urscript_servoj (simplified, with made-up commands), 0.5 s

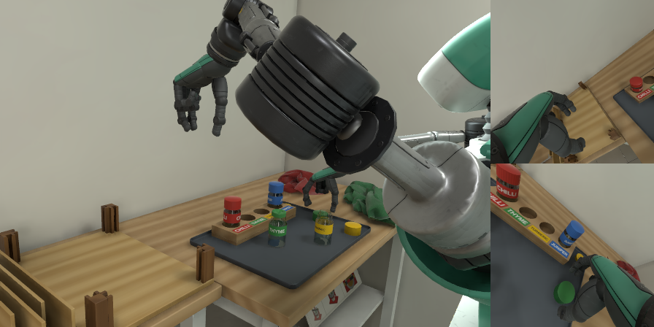R joints 121 78 -120 120 -118 55 -129, 503 -296 56, -1 0 -100, 100 1 -1, 67, tips 15 6 124, 24 88 125, 6 88 125, -10 40 66, -22 39 59. L joints 151 54 -112 102 97 -79 45, 514 216 338, 0 1 -100, -100 1 0, 52, tips 15 -13 125, 24 -80 125, 6 -80 125, -10 -41 66, -21 -39 59. Torso joints 227. Base. Camera 7 745 449, 59 -77 -24, -79 -62 5
right: servoj([2.1127, 1.3603, -2.0955, 2.0966, -2.0570, 0.9591, -2.2495])
right: rq_move(76)
right: set_thumb([0.015, 0.006, 0.124])
right: set_index([0.024, 0.088, 0.125])
right: set_middle([0.006, 0.088, 0.125])
right: set_ring([-0.010, 0.040, 0.066])
right: set_little([-0.022, 0.039, 0.059])
left: servoj([2.6400, 0.9377, -1.9625, 1.7789, 1.7003, -1.3826, 0.7824])
left: rq_move(118)
left: set_thumb([0.015, -0.013, 0.125])
left: set_index([0.024, -0.080, 0.125])
left: set_middle([0.006, -0.080, 0.125])
left: set_ring([-0.010, -0.041, 0.066])
left: set_little([-0.021, -0.039, 0.059])
set_torso([0.227])
set_base([0.000, 0.000, 0.0000])

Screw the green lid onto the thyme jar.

right: servoj([2.0985, 1.3688, -2.1010, 2.0879, -2.0665, 0.9378, -2.2654])
right: rq_move(75)
right: set_middle([0.006, 0.087, 0.125])
right: set_little([-0.021, 0.039, 0.059])
left: rq_move(117)
left: set_little([-0.020, -0.038, 0.059])
set_base([0.000, 0.000, 0.0001])
